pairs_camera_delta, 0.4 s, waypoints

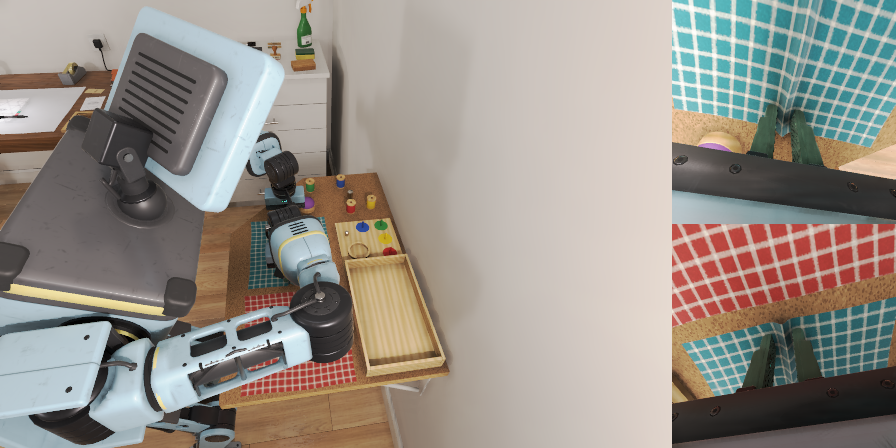R -119 141 969, -2 69 72, -99 7 -10, 21. L -149 -9 1112, -2 69 73, -99 8 -10, 17. Base. Camera 812, 2 -69 -72

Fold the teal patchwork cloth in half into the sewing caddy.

R: position x=+1 y=+2 z=+1 rotation rx=-0.6 ry=-0.2 rz=-0.6 grip=-16 | L: position x=+1 y=+2 z=+3 rotation rx=-0.3 ry=+0.4 rz=-0.3 grip=-12 | base forward=+0 left=+0 turn_left=+0.0
